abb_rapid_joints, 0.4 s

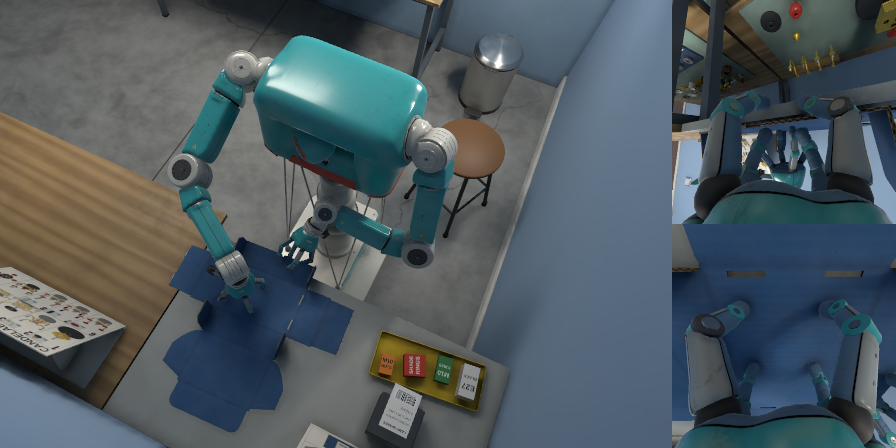R joints 67 18 -68 67 68 -84 -80, 499 -59 15, 0 0 -100, -76 65 0, 95, tips 0 -55 123, 55 0 123, 0 54 123, -54 0 123. L joints 26 19 -70 119 -10 -84 11, 346 9 9, 66 -25 -71, -15 88 -45, 45, tips 0 29 123, 29 0 123, 0 -29 123, -29 0 123. Torso joints 442. Base. Camera 806 362 1435, -40 -18 -90, -45 89 2
T_ROB_R: MoveAbsJ [66.7,18.1,-67.6,66.9,67.6,-83.9,-80.3], vmax, fine, tool0;
T_ROB_R: g_MoveTo 94.7;
T_ROB_R: Set_thumb [0.0,-54.6,123.2];
T_ROB_R: Set_index [54.6,0.0,123.0];
T_ROB_R: Set_middle [0.0,53.5,123.2];
T_ROB_R: Set_ring [-54.5,0.0,123.0];
T_ROB_L: MoveAbsJ [25.8,18.7,-70.4,118.9,-9.8,-84.4,10.7], vmax, fine, tool0;
T_ROB_L: g_MoveTo 44.7;
T_ROB_L: Set_thumb [0.0,29.1,122.9];
T_ROB_L: Set_index [28.7,0.0,123.3];
T_ROB_L: Set_middle [0.0,-29.0,123.5];
T_ROB_L: Set_ring [-28.7,0.0,123.3];
Set_torso [442.4];
Set_base [0.0,0.0,0.0];

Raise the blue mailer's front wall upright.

T_ROB_R: MoveAbsJ [65.7,17.3,-68.7,65.5,66.6,-82.6,-80.6], vmax, fine, tool0;
T_ROB_R: g_MoveTo 101.6;
T_ROB_R: Set_thumb [0.0,-54.1,123.2];
T_ROB_R: Set_index [42.6,0.0,124.0];
T_ROB_R: Set_middle [0.0,60.1,123.1];
T_ROB_R: Set_ring [-48.0,0.0,124.1];
T_ROB_L: MoveAbsJ [24.3,17.3,-64.1,120.5,-7.8,-85.7,15.0], vmax, fine, tool0;
T_ROB_L: g_MoveTo 44.5;
T_ROB_L: Set_thumb [0.0,29.2,123.7];
T_ROB_L: Set_index [28.8,0.0,123.3];
T_ROB_L: Set_middle [0.0,-29.1,123.4];
T_ROB_L: Set_ring [-28.8,0.0,123.2];
Set_base [0.2,0.0,0.0];
